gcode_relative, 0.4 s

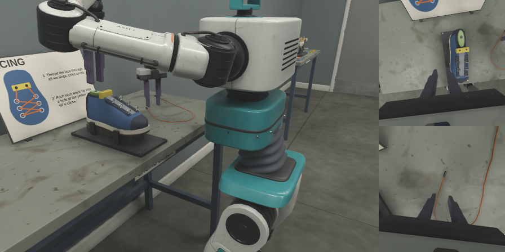R 563 -220 901, -1 1 -100, -48 -88 0, 40. L 487 175 1098, 9 0 -100, -1 -100 0, 28. Base. Camera -227 812 1301, 46 -81 -37, -86 -50 1

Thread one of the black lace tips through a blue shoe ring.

T1 G91 G1 X27.5 Y-18.1 Z2.5 A-0.3 B0.2 C0.7 S39.9
